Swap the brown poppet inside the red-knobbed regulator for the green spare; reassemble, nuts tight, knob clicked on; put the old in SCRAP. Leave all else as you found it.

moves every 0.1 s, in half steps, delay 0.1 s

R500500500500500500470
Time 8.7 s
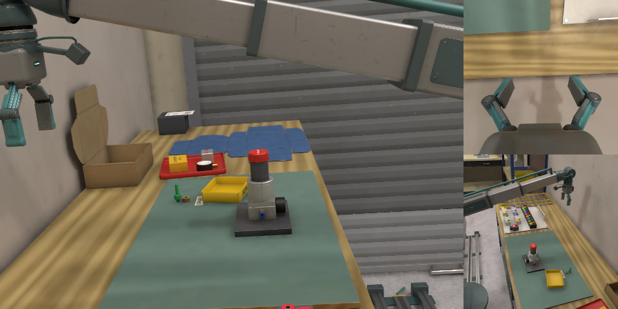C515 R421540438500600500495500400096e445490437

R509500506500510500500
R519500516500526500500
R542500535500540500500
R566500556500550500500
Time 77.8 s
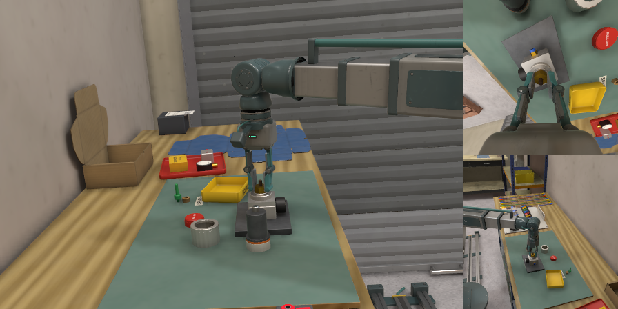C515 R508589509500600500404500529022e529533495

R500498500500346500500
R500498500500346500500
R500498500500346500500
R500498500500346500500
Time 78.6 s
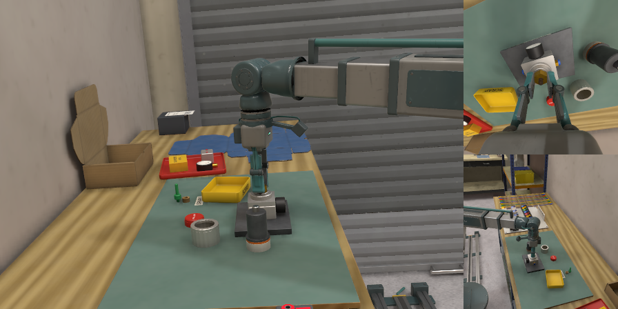C515 R508589509500600500481500402022e530533496

R500498500502346499500
R500496500500346500500
R500496500500346500500
R500496500500346500500
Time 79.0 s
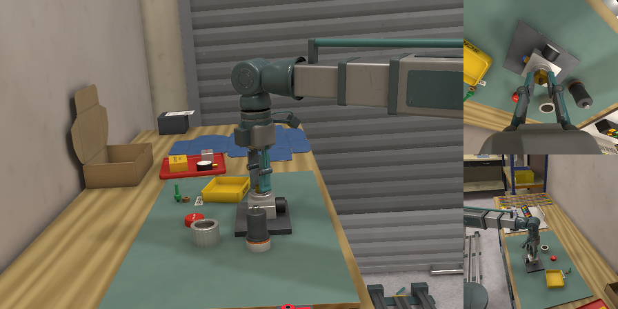C515 R508589509500600500568500427022e529533496

R500496500500346500500
R500496500500346500500
R500496500500346500500
R500496500500350500500
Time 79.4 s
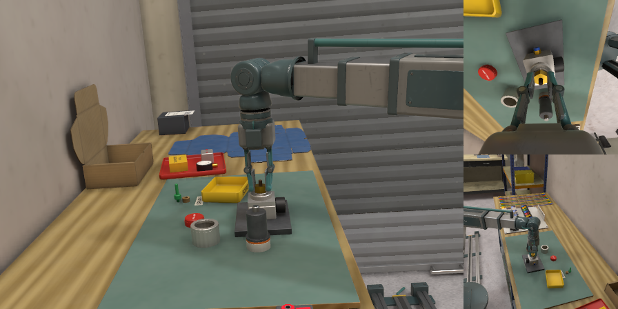C515 R508589509500600500600500491022e529533496

R500496500500370500500
R500496500500396500500
R500496500500432500500
hold
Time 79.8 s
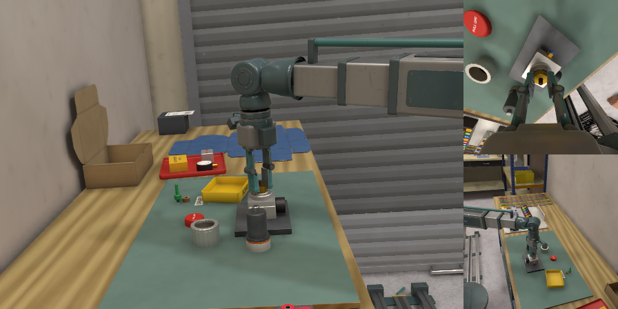C515 R508589509500600500580500560022e529533495

hold
hold
hold
hold
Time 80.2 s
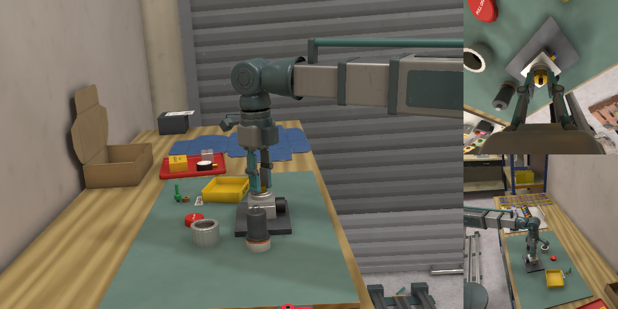C515 R508589509500600500569500572022e529533495

R500500500
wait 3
R500498500500500500510
R500496500
hold
R500498500500508500500
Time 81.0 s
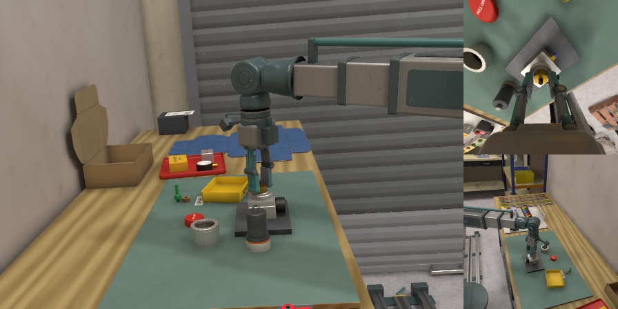C515 R508589509500600500569500572033e529533496

R500500500500546500500
R500500500500592500500
R500500500500628500500
R500500500500644500500
